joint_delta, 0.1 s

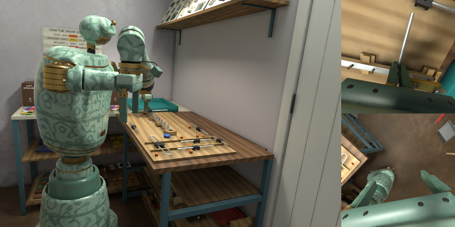R joints 98 -24 60 114 9 162 17, 412 -390 271, 0 0 -100, 0 -100 0, 110. L joints 127 124 -116 118 113 -114 -117, 243 561 69, 0 0 -100, -49 87 0, 6. Torso joints 250. Base. Camera 614 -1061 440, -11 97 -23, 99 13 6

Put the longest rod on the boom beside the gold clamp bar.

R499500500500501500500500 L509503487498489505496494 B500500500
